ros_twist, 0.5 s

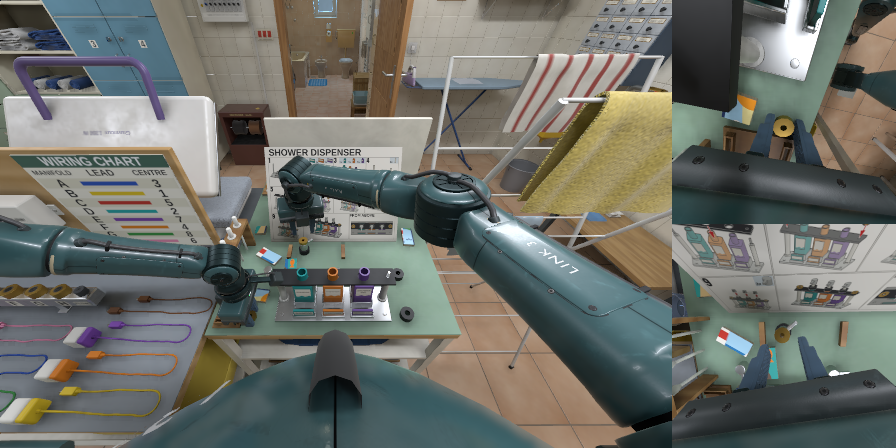R 568 93 110, 20 6 -98, 21 -98 -1, 39. L 359 210 16, -1 1 -100, -100 0 1, 27. Base. Head 0 44. Camera 112 0 565, 72 0 -69, 0 -100 0

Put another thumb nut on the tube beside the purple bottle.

right_twist: {linear: {x: 0.006, y: 0.003, z: -0.034}, angular: {x: -0.01, y: 0.00, z: 0.03}}
right_gripper: {position: 0.039}
left_twist: {linear: {x: 0.000, y: 0.000, z: 0.000}, angular: {x: 0.00, y: 0.00, z: 0.00}}
left_gripper: {position: 0.016}
cmd_vel: {linear: {x: 0.000, y: 0.000}, angular: {z: 0.000}}
head: {pan: 0.00, tilt: 0.00}
